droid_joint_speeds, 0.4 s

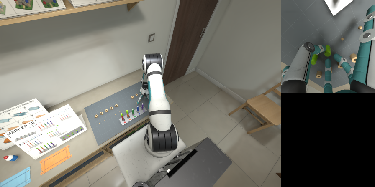R joints 28 64 90 0 26 -29, 542 -261 52, 0 0 -100, 100 0 0, 32, tips 0 -24 147, 113 -36 129, 14 19 147, -15 20 146, -113 -37 129. Torso joints 862. Base. Camera 5 145 1000, 50 -33 -80, -55 -84 0

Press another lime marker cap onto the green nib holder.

[0.00, 0.08, -0.06, 0.00, -0.03, 0.00, 0.93, 0.000, 0.020, 0.001, 0.000, 0.000, 0.000, -0.011, -0.017, 0.002, 0.009, -0.013, 0.001, 0.000, 0.000, 0.000, 0.000, 0.000, 0.000, 0.000]
